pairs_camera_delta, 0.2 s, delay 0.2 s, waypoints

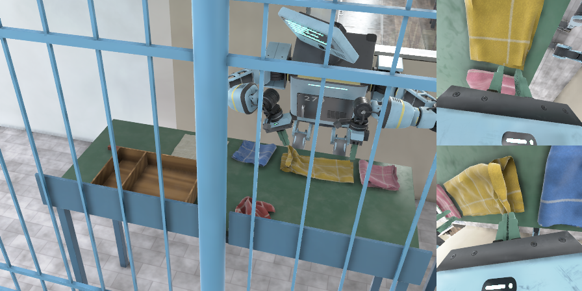R 283 -13 1921, 40 81 42, -88 20 44, 1. L 548 39 1875, -4 88 46, 27 -44 86, 24. Base. Camera 1170, 0 -82 -58

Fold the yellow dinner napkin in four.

R: position x=+3 y=+21 z=+34 rotation rx=-1.0 ry=+1.6 rz=-2.1 grip=-1 | L: position x=+0 y=+0 z=+0 | base forward=+1 left=+0 turn_left=+0.0
